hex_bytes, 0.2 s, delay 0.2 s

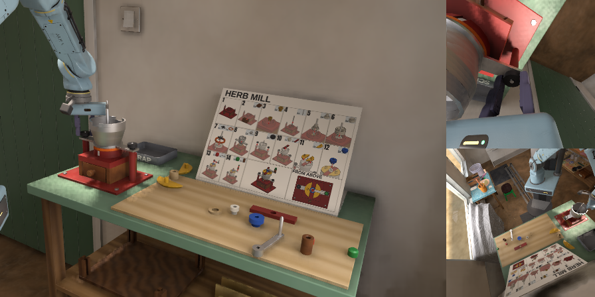R -402 307 1040, 0 100 -1, -97 0 -22, 27. Base. Camera 429, 2 30 95, 100 -7 0

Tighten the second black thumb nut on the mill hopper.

7B67F28017F380BD91FED800800800
